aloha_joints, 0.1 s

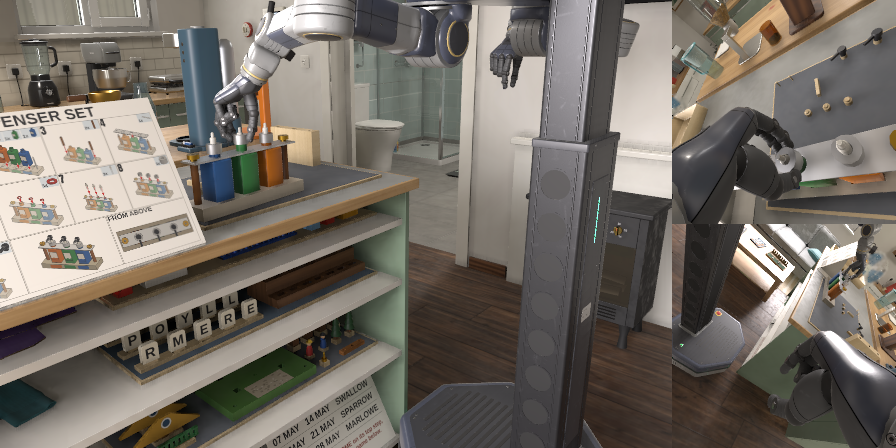R joints 101 88 -74 88 126 -112 -93, 269 -438 1094, 0 0 -100, -4 100 0, 18, tips 15 24 124, 15 70 126, 7 43 74, -10 40 66, -21 39 59. L joints 88 100 -93 110 69 -59 54, 453 408 1044, -1 0 -100, -92 -38 0, 26, tips 17 -25 124, 24 -65 125, 6 -65 125, -10 -43 56, -22 -42 51. Torso joints 613. Base. Camera -574 1143 1247, 67 -67 -32, -71 -70 -3
[1.528, 1.746, -1.625, 1.916, 1.210, -1.031, 0.938, 0.27, 0.017, -0.025, 0.124, 0.024, -0.065, 0.125, 0.006, -0.065, 0.125, -0.010, -0.043, 0.056, -0.022, -0.042, 0.051, 1.764, 1.537, -1.292, 1.530, 2.201, -1.962, -1.625, 0.19, 0.015, 0.024, 0.124, 0.015, 0.070, 0.126, 0.007, 0.043, 0.074, -0.010, 0.040, 0.066, -0.021, 0.039, 0.059, 0.613, 0.000, 0.000, 0.000]

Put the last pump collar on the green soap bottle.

[1.596, 1.763, -1.658, 1.846, 1.502, -0.820, 0.395, 0.11, 0.017, -0.040, 0.121, 0.023, -0.058, 0.123, 0.006, -0.058, 0.122, -0.010, -0.043, 0.056, -0.022, -0.042, 0.051, 1.763, 1.538, -1.291, 1.531, 2.201, -1.962, -1.623, 0.19, 0.015, 0.024, 0.124, 0.015, 0.071, 0.126, 0.007, 0.043, 0.075, -0.010, 0.040, 0.066, -0.021, 0.039, 0.059, 0.613, 0.000, 0.000, 0.000]
